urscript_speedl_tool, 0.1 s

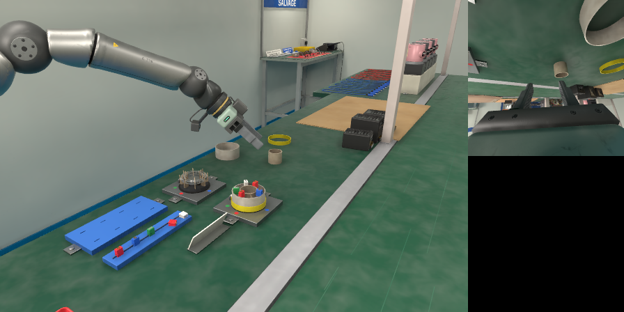R 57 304 866, 72 69 -2, 2 0 100, 52. Base. Camera 386, -1 37 93, 100 1 0

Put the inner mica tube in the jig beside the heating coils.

speedl(in_tool([-0.075, 0.100, 0.126, -0.12, 0.08, -0.09]), a=5)
rq_move(133)
set_base([0.000, 0.000, 0.00])
